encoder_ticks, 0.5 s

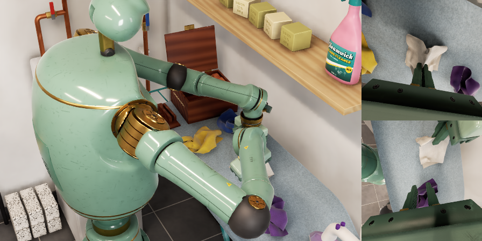R joints 62 67 -74 132 -138 76 -53, 386 -206 998, 28 31 -91, 94 10 33, 23. L joints 65 -5 -70 69 96 -120 116, 461 -67 957, 0 -2 -100, 15 -99 2, 4. Torso joints 403. Base. Camera -268 -1173 2016, 33 75 -58, 91 -41 -1
2748,2805,1201,3553,473,2909,1441,23,2786,1995,1256,2834,3136,679,3364,4,403,0,0,2048

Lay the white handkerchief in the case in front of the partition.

2748,2805,1201,3553,473,2909,1441,23,2800,2002,1253,2860,3162,655,3390,6,403,0,0,2048
